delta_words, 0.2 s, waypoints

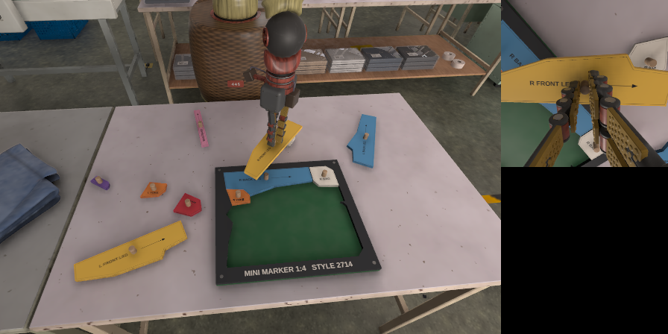R 67 502 541, -1 100 1, 52 -1 86, 11. Base. Camera 1401, 1 76 65, 100 -1 0

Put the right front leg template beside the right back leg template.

R right 42 down 2 near 91 tipnear 1 cw 31 close 11 B501499500
